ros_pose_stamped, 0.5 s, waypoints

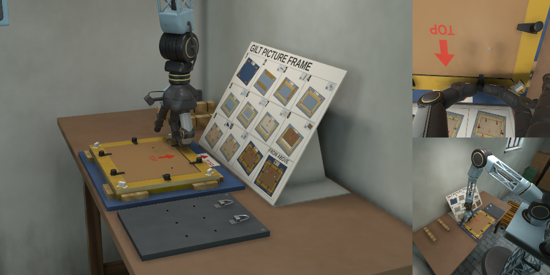R 623 54 31, 0 0 -100, 8 100 0, 8, tips 0 -18 157, 30 124 157, 0 13 160, -30 122 160. Base. Camera 26 -1308 538, 42 85 -31, 90 -45 0
pose: {position: {x: 0.6228, y: 0.0540, z: 0.0314}, orientation: {x: 0.042, y: 0.999, z: 0.001, w: 0.001}}
gripper: {position: 0.0083}
thumb: {thumb_x: 0.0000, thumb_y: -0.0185, thumb_z: 0.1571}
index: {index_x: 0.0303, index_y: 0.1244, index_z: 0.1570}
middle: {middle_x: 0.0000, middle_y: 0.0131, middle_z: 0.1596}
ring: {ring_x: -0.0303, ring_y: 0.1219, ring_z: 0.1596}
base: {forward: 0.0000, left: 0.0000, turn_left: 0.000}

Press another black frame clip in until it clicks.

pose: {position: {x: 0.6225, y: 0.0534, z: 0.0320}, orientation: {x: 0.044, y: 0.999, z: 0.003, w: 0.002}}
gripper: {position: 0.0103}
thumb: {thumb_x: 0.0000, thumb_y: -0.0194, thumb_z: 0.1571}
index: {index_x: 0.0303, index_y: 0.1245, index_z: 0.1568}
middle: {middle_x: 0.0000, middle_y: 0.0142, middle_z: 0.1598}
ring: {ring_x: -0.0303, ring_y: 0.1229, ring_z: 0.1591}
